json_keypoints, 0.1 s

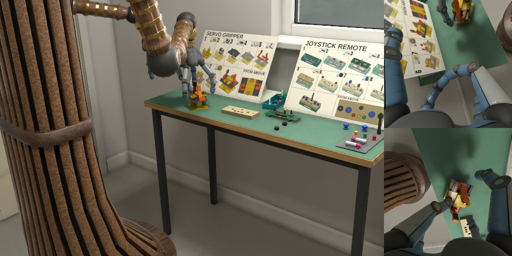R 559 47 84, 0 1 -100, 59 -80 -1, 72, tips 0 3 177, 95 1 179, 0 95 179, -94 0 179. L 656 286 148, 26 -56 -79, -91 -42 0, 0, tips 0 8 162, 131 0 169, 0 -8 162, -131 0 169. Base. Camera -637 -1315 629, 61 70 -37, 74 -67 -6
{"right": {"points": [559.5, 46.4, 203.8, 531.9, 84.0, 84.0, 586.7, 10.0, 83.5], "thumb": [0.0, 2.9, 177.0], "index": [94.8, 0.5, 179.4], "middle": [-0.1, 94.6, 178.7], "ring": [-94.4, -0.4, 178.5]}, "left": {"points": [625.0, 353.0, 242.0, 647.4, 281.7, 147.6, 665.5, 290.2, 147.6], "thumb": [0.0, 8.1, 162.1], "index": [131.2, -0.1, 168.6], "middle": [-0.2, -8.4, 162.2], "ring": [-130.9, 0.0, 168.7]}, "base": [0.0, 0.0, 0.000]}

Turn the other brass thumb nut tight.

{"right": {"points": [560.3, 44.9, 197.2, 550.5, 91.7, 77.4, 569.8, -0.9, 77.0], "thumb": [0.0, 0.0, 178.6], "middle": [-0.1, 93.8, 179.3], "ring": [-94.7, -0.4, 178.5]}, "left": {"points": [625.0, 353.1, 242.1, 647.4, 281.8, 147.6, 665.6, 290.3, 147.6], "thumb": [0.0, 6.6, 161.1], "index": [131.3, -0.1, 168.5], "middle": [-0.2, -5.6, 160.5], "ring": [-130.8, 0.0, 168.7]}, "base": [0.0, -0.1, 0.000]}
